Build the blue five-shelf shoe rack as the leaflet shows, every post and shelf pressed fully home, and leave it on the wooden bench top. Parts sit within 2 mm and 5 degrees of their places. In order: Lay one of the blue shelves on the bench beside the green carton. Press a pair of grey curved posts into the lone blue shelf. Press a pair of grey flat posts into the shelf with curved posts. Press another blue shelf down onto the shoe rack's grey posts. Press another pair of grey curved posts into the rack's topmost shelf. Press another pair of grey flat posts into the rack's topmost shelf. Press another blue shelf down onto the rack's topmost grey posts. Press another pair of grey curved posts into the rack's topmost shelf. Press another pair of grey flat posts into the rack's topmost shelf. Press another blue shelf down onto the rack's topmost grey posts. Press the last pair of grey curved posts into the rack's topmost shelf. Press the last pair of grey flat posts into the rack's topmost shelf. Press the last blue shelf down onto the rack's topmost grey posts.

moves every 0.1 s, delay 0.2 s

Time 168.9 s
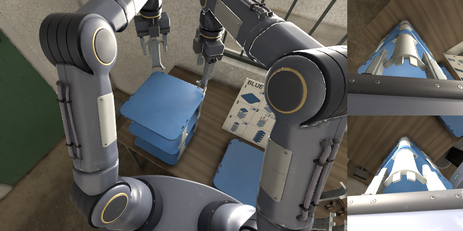C557 R523601365500600499525499403067e543539289 L479601391500600500597500524067e458541315

R500510498 L500511499
R501507498 L501508498
R501503498
hold
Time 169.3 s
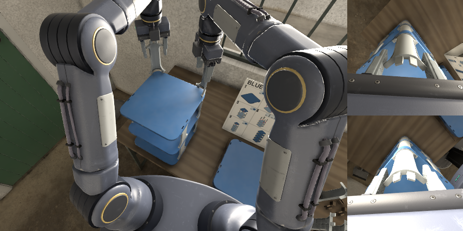C557 R523605365500600499525499403067e543540290 L479604391500600500597500524067e458541315

L500503499
hold
L500502499
L500498499
R500499499 L500493499
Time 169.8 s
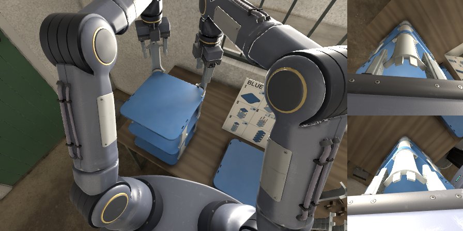C557 R523605365500600499525499403067e543540290 L479604391500600500597500524067e458541316

L500492498
hold
hold
hold
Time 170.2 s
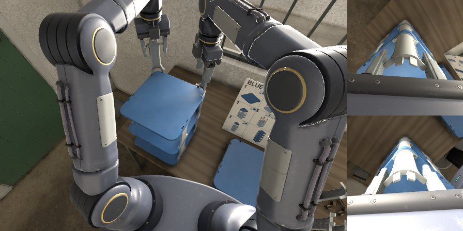C557 R523605365500600499525499403067e543540289 L479602391500600500597500524067e457541315

L501502499500501500500
L502505499
L501506499
L501505498
L500503498
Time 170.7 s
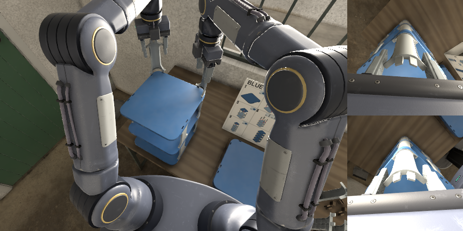C557 R523605365500600499525499403067e543540289 L480604391500600499597500523067e458541315

hold
hold
hold
R500504499 L500503499
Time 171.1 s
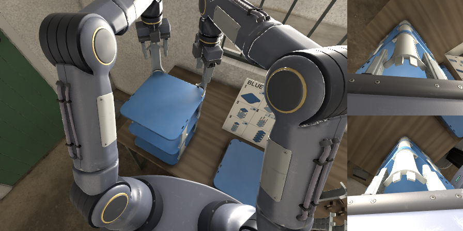C557 R523605365500600499525499403067e543540289 L480605391500600500597500523067e457541315

R500508499 L500507499
R500509499 L501509499
R501508499 L501508499
R501507499 L501507499
hold
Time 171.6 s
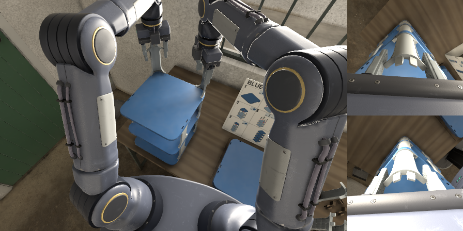C557 R523608365500600499525499403067e543540290 L480608391500600500597500523067e458542316

R500504499 L500504499
hold
R501504499500500500521 L500503499500500500521
hold
